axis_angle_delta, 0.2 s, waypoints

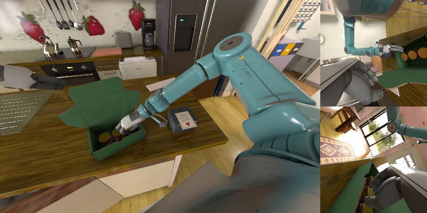R 433 -69 90, 34 21 -92, 3 97 23, 22, tips 15 28 125, 21 65 126, 4 66 125. L 534 90 338, 62 -46 -64, 61 79 2, 22, tips 15 -28 124, 21 -66 125, 4 -65 125. Base. Head -32 43. Camera 97 -43 521, 63 -39 -68, -52 -85 0

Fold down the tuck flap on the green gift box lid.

right position: 0.0 0.0 0.0; rotation: 0.12 0.43 -0.90 0.3; index: 0.0 0.0 0.0; middle: 0.0 0.0 0.0
left position: 1.1 -3.5 0.2; rotation: 0.37 -0.36 -0.86 12.9; gripper: 2.2; thumb: 0.0 0.0 0.0; index: 0.0 0.0 0.0; middle: 0.0 0.0 0.0
base: 0.0 0.0 0.0
